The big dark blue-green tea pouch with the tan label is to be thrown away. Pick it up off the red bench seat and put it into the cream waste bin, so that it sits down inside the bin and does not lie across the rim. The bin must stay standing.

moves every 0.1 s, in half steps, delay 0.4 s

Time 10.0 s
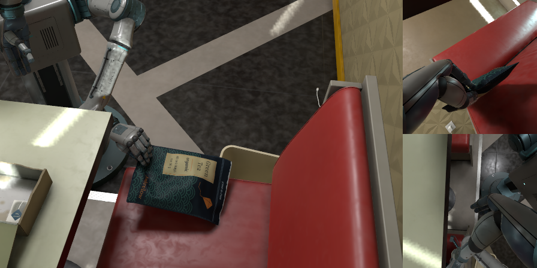C553 R380709468544562435442575532093t515490622i521603619m504605623r487605619l472602598e295679481 L459769430559569458443572539000t516461622i522447621m505451624r488452619l473450606e445708529

R506500502500502504500 L581492585476458506500
R510500502500502504500 L595504579480458516500
R510498502500502504500 L605520571484460524500e558520543
R510500504498504506500 L607532563486464532500e568534551
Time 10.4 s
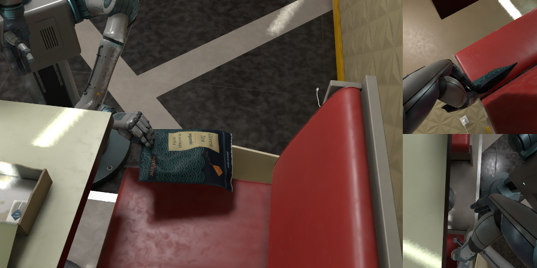C553 R380709468544562435442575532093t515490622i521603619m504605623r487605619l472602598e295679481 L463764443571559462442580515000t516461623i522447621m505451624r488452619l473450606e441702529

R512500504498504508500 L607544555486466538500e569544557
R512498504500504508500 L602552547484470542500
R512498504500502506500 L602564543480472548500
R514498504500502506500 L600568539474472552500
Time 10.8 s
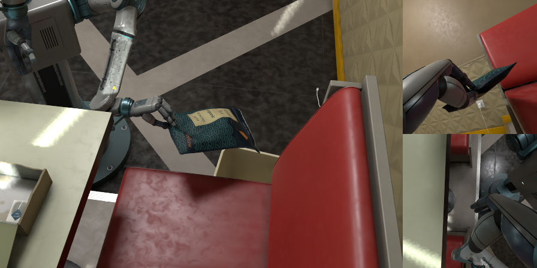C553 R381709468541563434440573533093t515490622i521603619m504605623r487605619l472602598e298678482 L482764461575561475434574485000t516461623i522447621m505451624r488452619l473450606e448702536

R512500504500504508500 L602570537466474552500
R512500502498504506500 L602570535462474550500
R510498502498502506500 L602564535460474544500
R508498502500502504500 L596552533462474534500
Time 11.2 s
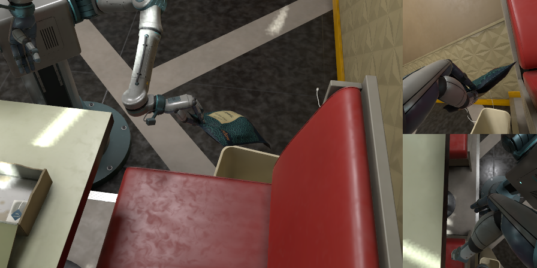C553 R384709469536565433437570534093t515490622i521603619m504605623r487605619l472602598e303675484 L504776472557580482421547460000t517460622i522447621m505451624r488452619l473450606e462713549

R504500502500502502500 L584538533470478524500
R502500500500502502500 L568528529478482518500
L548518524484486510500
R500500500 L532512518490490506500
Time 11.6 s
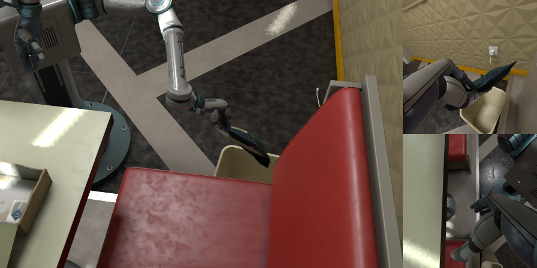C553 R386709470531566432434567535093t515490622i521603619m504605623r487605619l472602598e308673487 L525792479530590468423503436000t517460622i522446621m505450624r488452619l473450606e469727559

L516506508
hold
hold
hold
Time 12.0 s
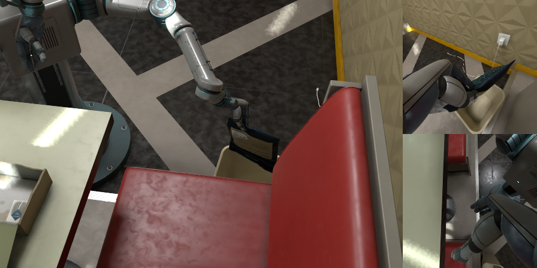C553 R387708470529567431434566536093t515490622i521603619m504605623r487605619l472602598e310673488 L540799485523587456435480427000t517460622i522446621m505450624r488452619l473450606e471734561

hold
hold
hold
hold
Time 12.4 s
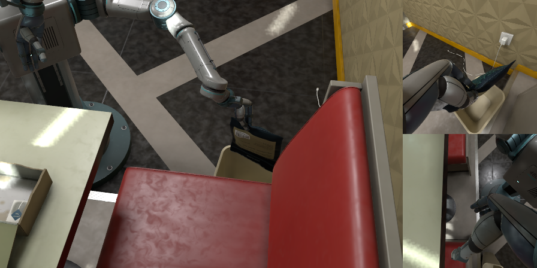C553 R387709470529567431434566536093t515490622i521603619m504605623r487605619l472602598e310673488 L543799486522587455436478426000t517460622i522446621m505450624r488452619l473450606e471734561

L498518494498500498500
L498538486498502496500
L498562486498502496500
L498576490498502496500
L498582496
L500578498e488546480
L500560500
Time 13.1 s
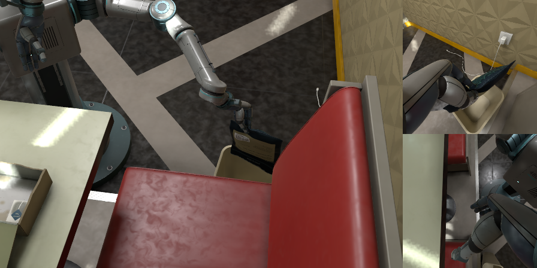C553 R387709470529567431434566536093t515490622i521603619m504605623r487605619l472602598e310673488 L542803485523586455435479427000t517460622i522446621m505450624r488452619l473450606e470736560

L500542502
L500518500
hold
hold
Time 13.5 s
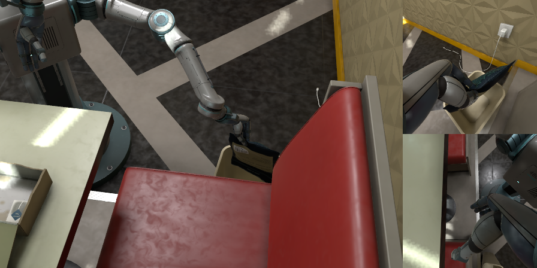C553 R387709470529567431434566536093t515490622i521603619m504605623r487605619l472602598e310673488 L542820483524585454434479427000t517460622i522446621m505450624r488452619l473450606e468745555

hold
L500502500
R500506500e500508500 L500508500e500508502
R500518500e500518500 L500518500e500518502
R500530500e500528500 L500528502e500530502
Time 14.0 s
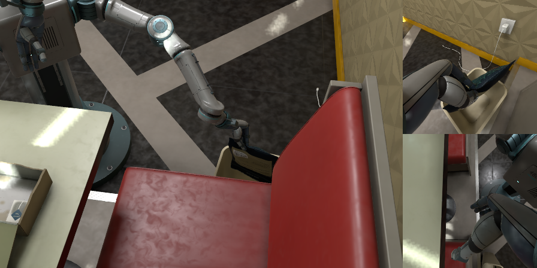C553 R387709470529567431434566536093t515490622i521603619m504605623r487605619l472602598e310673488 L542826483524585453434479427000t517460622i522446621m505450624r488452619l473450606e467748553

R500538500e500536500 L500538500e500536500
R500546500e500544498 L500548500e498544498
R500552500e500546496 L500552498e498548496
R500550500e500544496 L500550500e498546498
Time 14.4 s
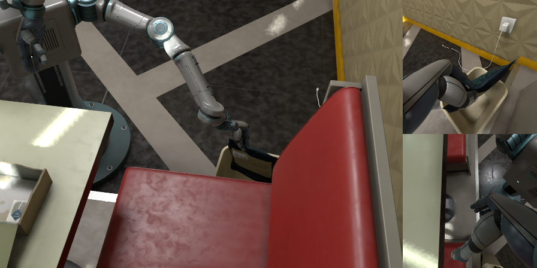C553 R387711470529567431434566536093t515490622i521603619m504605623r487605619l472602598e310675487 L542828483524585454434479427000t517460622i522446621m505450624r488452619l473450606e467750553

R500544500e500542498 L500542500e500542500
R500540500e500542500 L500540500e500542500
R500538500e500542502 L500538500e500540502
R500540500e500542502 L500540500e500540502
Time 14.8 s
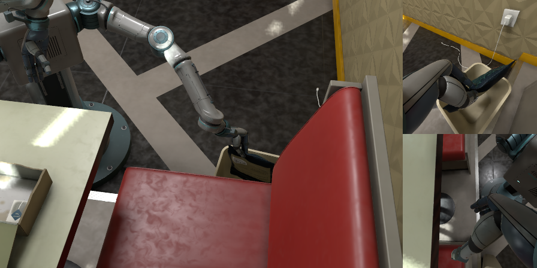C553 R387722470529567431434566536093t515490622i521603619m504605623r487605619l472602598e309684487 L542839483524585454435479427000t517460622i522446621m505450624r488452619l473450606e467760553

R500542500e500542500 L500542500e500542500
R500544500e500542498 L500544500e500544500
R500540500e500540500 L500540500e500540500
R500540500e500540500 L500538500e500540500
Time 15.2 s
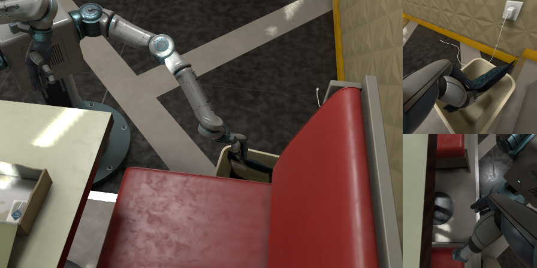C553 R387731470529567431434566536093t515490622i521603619m504605623r487605619l472602598e309693487 L542848483524585454434479427000t517460622i522446621m505450624r488452619l473450606e467769553

R500540500e500540500 L500538500e500540500
R500540500e500540500 L500540500e500540500
R500538500e500540502 L500540500e500540500
R500538500e500540502 L500538500e500540500
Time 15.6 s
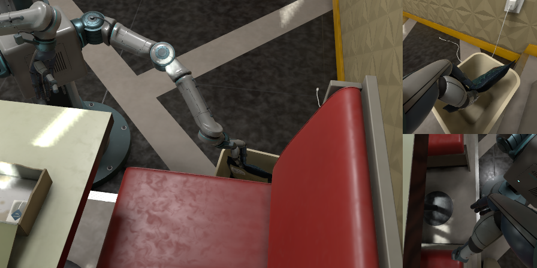C553 R387739470529567431434566536093t515490622i521603619m504605623r487605619l472602598e309702487 L542856484524585454435479427000t517460622i522446621m505450624r488452619l473450606e467778553

R500540500e500542500 L500540500e500540500
R500542500e500542500 L500542500e500542500
R500540500e500540502 L500538500e500540500
R500532500e500538504 L500532500e502536504
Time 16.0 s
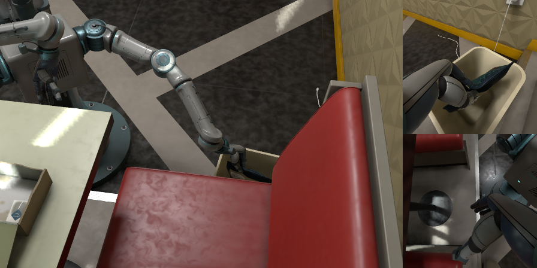C553 R387747470529567431434566536093t515490622i521603619m504605623r487605619l472602598e309711487 L542865483524585454434479427000t517460622i522446621m505450624r488452619l473450606e467787553

R500522500e502530506 L500522500e502528504
R500510500e502516504 L500512500
hold
hold
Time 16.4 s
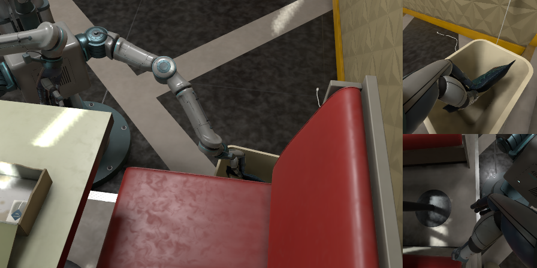C553 R387757470529567431434566536093t515490622i521603619m504605623r487605619l472602598e309720487 L542874483524585454434479427000t517460622i522446621m505450624r488452619l473450606e467796553

hold
hold
L500500500
Lt502475486i498514495m500506496r499495501l498496501
Lt499497496i499496501m499489500r499486502l497485503
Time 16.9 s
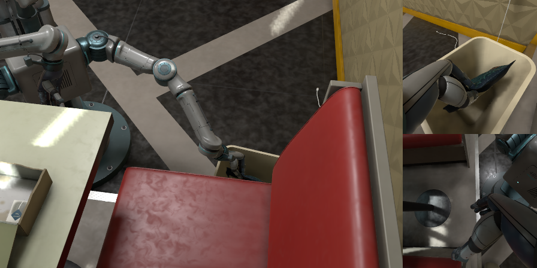C553 R387759470529567431434566536093t515490622i521603619m504605623r487605619l472602598e310724488 L542876483524585454434479427000t517460622i522446621m505450624r488452619l473450606e467799554

Lt498520499i499480502m499475499r499472501l499473501
Lt498526500i500474502m500472499r500474500l501474500
Lt498526502i500477501r501482499
Lt499513501i500489500m500490499r501491499l502491498
Lt500504500i500497500m500497500l501496499
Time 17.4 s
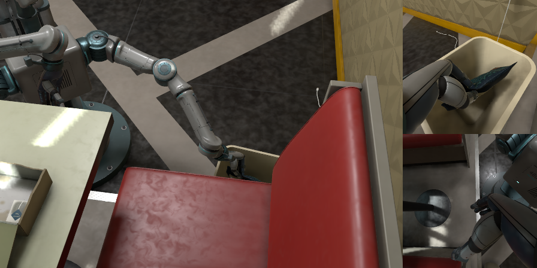C553 R387759470529567431434566536093t515490622i521603619m504605623r487605619l472602598e310724488 L542876483524585454434479427000t517459621i521444621m504445624r487444621l470442608e467799554

Lm500499500
L500488500i500501500
L500470500
L500448502
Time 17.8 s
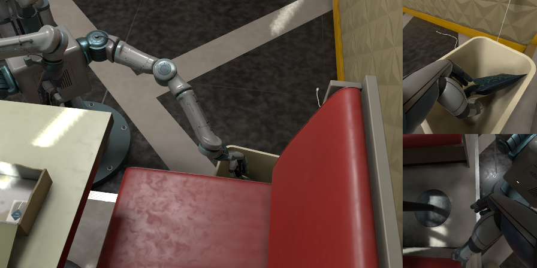C553 R387759470529567431434566536093t515490622i521603619m504605623r487605619l472602598e310724488 L542876483524585454434479427050t515485622i521419623m504420623r487420620l472419607e467799554

L498428502
L496412504
L492400504
L488396508
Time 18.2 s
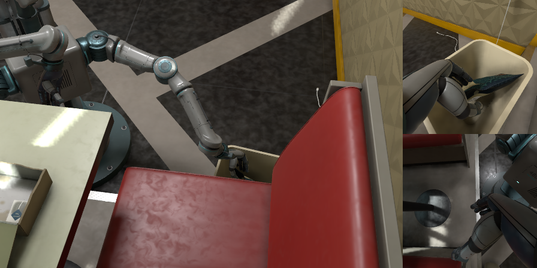C553 R387759470529567431434566536093t515490622i521603619m504605623r487605619l472602598e310724488 L542872483524585454434479427050t515485622i521420623m504420623r487419620l472418606e468798555

L484396510
L482408512
L482422512
L486442510
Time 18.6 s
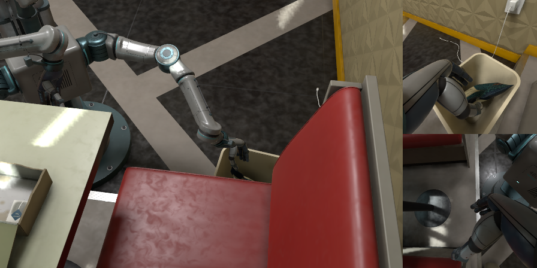C553 R387759470529567431434566536093t515490622i521603619m504605623r487605619l472602598e310724488 L541852484525585453434479427050t515485622i521420623m504420623r487419620l472418606e471788561

L490458508
L494476504
hold
hold
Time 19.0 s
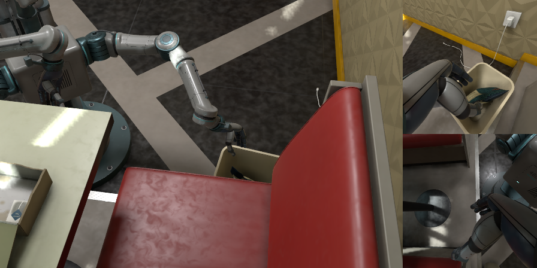C553 R387759470529567431434566536093t515490622i521603619m504605623r487605619l472602598e310724488 L537833487525585453434479428050t515485622i521420623m504420623r487419620l472418606e471778568

hold
L500500500
hold
hold
